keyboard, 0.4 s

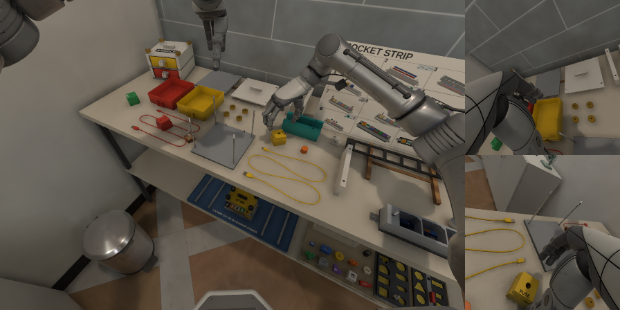R 168 427 517, 0 100 0, -97 0 -25, 72, tips 11 7 134, 25 95 136, 7 95 136, -11 43 71. L -36 226 559, 0 100 0, 3 0 -100, 104, tips 9 10 133, 25 -112 135, 7 -113 135, -11 -113 131. Base. Camera 1364, 0 75 66, 100 0 0

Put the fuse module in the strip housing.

R> a2 f26 e1 x11 thumb 1 5 0 index 0 -6 0 middle 0 -6 0
